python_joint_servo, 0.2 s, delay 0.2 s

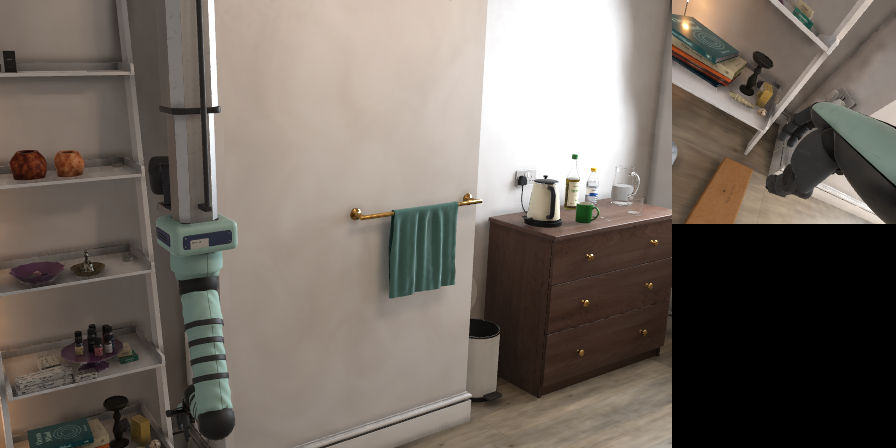R joints 12 -40 121 -3 -38 0, 239 -21 469, 11 -1 -99, 98 -14 11, 52, tips 15 13 124, 23 80 126, 5 80 125, -11 40 66, -27 38 60. Torso joints 15. Base. Camera -1773 659 1703, 82 -52 -25, -53 -85 1
arm.servo_j([0.205, -0.693, 2.118, -0.058, -0.670, -0.008])
arm.gripper.move(0.052)
arm.move_thumb(0.015, 0.013, 0.124)
arm.move_index(0.023, 0.080, 0.126)
arm.move_middle(0.005, 0.080, 0.125)
arm.move_ring(-0.011, 0.040, 0.066)
arm.move_little(-0.027, 0.038, 0.060)
torso.move(0.015)
base.move(0.000, 0.000, 0.000)

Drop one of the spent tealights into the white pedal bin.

arm.servo_j([0.030, -0.606, 2.249, 0.018, -0.909, -0.060])
arm.move_thumb(0.015, 0.014, 0.124)
arm.move_index(0.023, 0.079, 0.126)
